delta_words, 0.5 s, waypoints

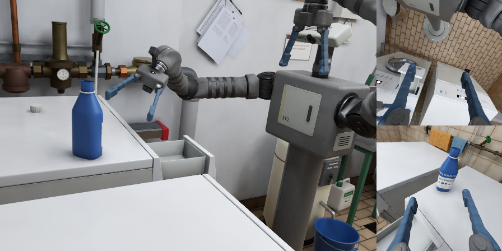R -148 265 936, -36 46 -81, -92 -31 23, 124. L 355 114 997, 0 100 0, 61 0 -79, 124. Camera 376, 3 31 95, 100 -9 0

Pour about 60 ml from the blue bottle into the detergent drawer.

R left 48 down 25 near 32 tipnear 16 cw 6 tipright 14 L right 0 tipaway 0
